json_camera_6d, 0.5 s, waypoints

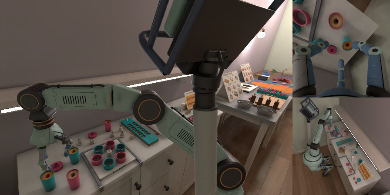R -351 230 550, -5 92 38, -78 20 -60, 65, tips 0 -44 146, 34 19 146, -34 19 146. Base. Camera 573, 5 -92 -38
{"arm": {"position": [-0.351, 0.230, 0.550], "rotation": [0.628, 0.325, -0.707, -0.777, 0.204, -0.596], "gripper": 0.065, "thumb": [0.000, -0.044, 0.146], "index": [0.034, 0.019, 0.146], "middle": [-0.034, 0.019, 0.146]}, "base": [0.000, 0.000, 0.000]}

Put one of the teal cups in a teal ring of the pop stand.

{"arm": {"position": [-0.374, 0.248, 0.542], "rotation": [0.627, 0.329, -0.706, -0.777, 0.194, -0.599], "gripper": 0.073, "thumb": [0.000, -0.045, 0.147], "index": [0.039, 0.022, 0.147], "middle": [-0.039, 0.022, 0.147]}, "base": [0.000, 0.000, 0.000]}
